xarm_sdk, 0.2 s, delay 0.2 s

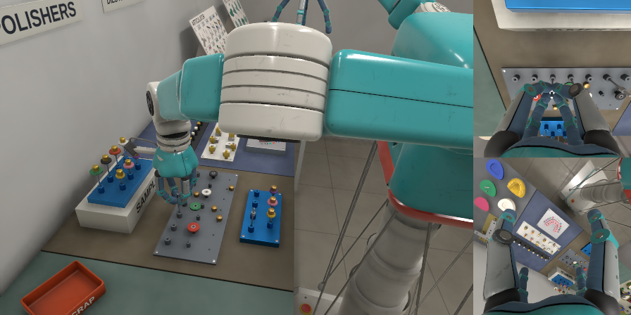R 355 -223 1182, 0 0 -100, 0 100 0, 126, tips 0 -73 123, 72 0 123, 0 72 123, -72 0 123. L 523 222 912, 1 0 -100, 78 -63 1, 3, tips 0 8 123, 9 0 123, 0 -8 123, -8 0 123. Camera 293 676 1341, 20 -81 -55, -96 -26 4
right.set_servo_cartesian([354.7, -223.3, 1181.6, 180.0, -0.2, 180.0])
right.set_gripper_position(850)
right.move_thumb(0.0, -72.5, 123.2)
right.move_index(72.4, 0.0, 123.3)
right.move_middle(0.0, 72.4, 123.3)
right.move_ring(-72.4, 0.0, 123.3)
left.set_servo_cartesian([522.5, 221.5, 911.7, 179.7, -0.2, 51.0])
left.set_gripper_position(21)
left.move_thumb(0.0, 8.4, 122.8)
left.move_index(8.7, 0.0, 122.8)
left.move_middle(0.0, -8.2, 123.4)
left.move_ring(-8.1, 0.0, 123.4)

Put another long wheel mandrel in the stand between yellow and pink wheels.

right.set_servo_cartesian([354.7, -223.4, 1181.7, 180.0, -0.2, 179.9])
left.set_servo_cartesian([513.1, 219.4, 938.4, 179.7, -0.2, 51.0])
left.set_gripper_position(0)
left.move_thumb(0.0, 3.8, 121.0)
left.move_index(2.8, 0.0, 119.3)
left.move_middle(0.0, -0.4, 119.5)
left.move_ring(-0.3, 0.0, 119.6)
